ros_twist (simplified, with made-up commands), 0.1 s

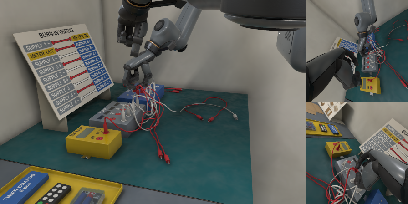R 557 -75 140, 0 8 -100, 86 50 4, 0, tips 14 37 107, 25 58 109, 6 45 63, -14 43 56. L 502 99 293, 17 -1 -99, -48 87 -9, 7, tips 17 -30 108, 25 -63 109, 6 -44 75, -13 -40 66. Base. Camera 252 762 424, 26 -90 -35, -96 -28 0

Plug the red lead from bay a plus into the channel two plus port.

right_twist: {linear: {x: 0.094, y: 0.038, z: 0.001}, angular: {x: 0.45, y: 0.49, z: 0.34}}
right_gripper: {position: 0.000}
right_thumb: {thumb_x: 0.000, thumb_y: 0.000, thumb_z: 0.000}
right_index: {index_x: 0.000, index_y: 0.000, index_z: 0.000}
right_middle: {middle_x: 0.000, middle_y: 0.000, middle_z: 0.000}
right_ring: {ring_x: 0.000, ring_y: 0.000, ring_z: 0.000}
left_twist: {linear: {x: 0.000, y: 0.000, z: 0.000}, angular: {x: 0.00, y: 0.00, z: 0.00}}
left_gripper: {position: 0.007}
left_thumb: {thumb_x: 0.000, thumb_y: 0.000, thumb_z: 0.000}
left_index: {index_x: 0.000, index_y: 0.000, index_z: 0.000}
left_middle: {middle_x: 0.000, middle_y: 0.000, middle_z: 0.000}
left_ring: {ring_x: 0.000, ring_y: 0.000, ring_z: 0.000}
cmd_vel: {linear: {x: 0.000, y: 0.000}, angular: {z: 0.00}}
